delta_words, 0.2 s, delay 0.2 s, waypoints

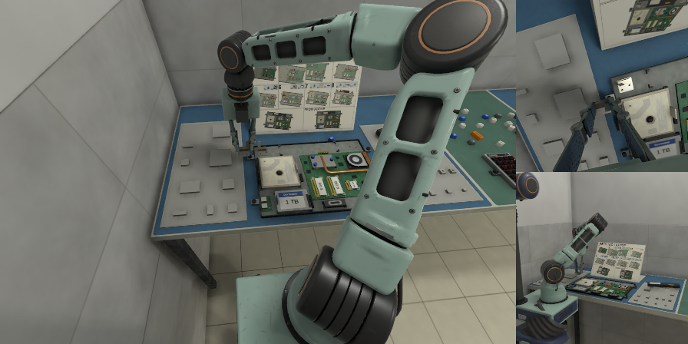R -45 480 487, -1 100 1, 100 1 9, 30. Base. Head -6 52. Camera 1399, 0 79 62, 100 0 0

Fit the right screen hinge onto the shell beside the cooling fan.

R right 100 up 2 away 10 tipnear 1 close 8 B500501500 E502498
